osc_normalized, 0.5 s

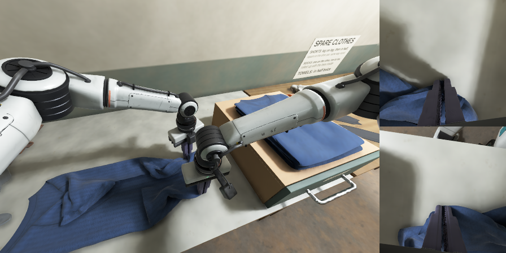R 329 -44 817, 0 1 -100, -29 96 0, 5. L 479 11 815, 0 0 -100, 57 -82 0, 7. Base. Head 0 43. Camera 152 0 1289, 73 0 -68, 0 -100 0

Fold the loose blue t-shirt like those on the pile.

[-0.008, 0.008, 0.012, 0.000, 0.000, 0.000, 0.89, 0.001, 0.002, 0.013, -0.003, -0.002, -0.006, 0.88, 0.000, 0.000, 0.000, 0.000, 0.000]
